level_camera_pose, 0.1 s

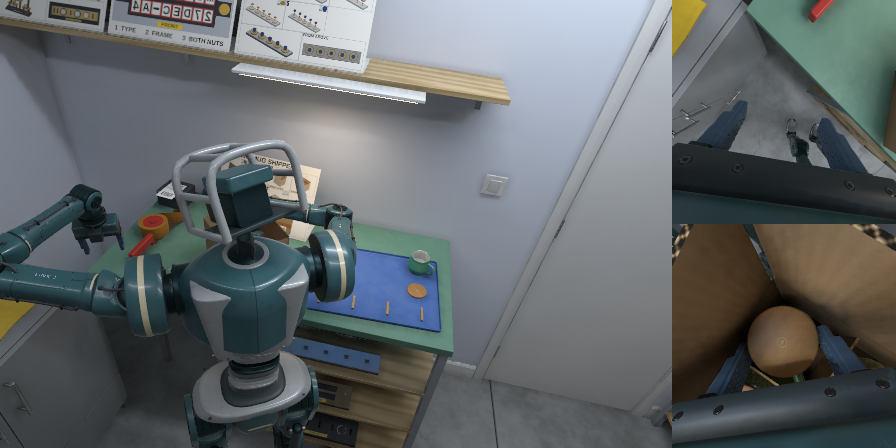R -223 997 1088, -7 90 -42, -98 0 18, 76. L -607 873 982, -6 98 20, 95 0 32, 83. Base. Camera 1104, 6 59 81, 100 -10 0
R444749522493590458402500518076 L348718496494598520595500532083 B500500500

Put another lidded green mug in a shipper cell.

R444755522493590458402500517064
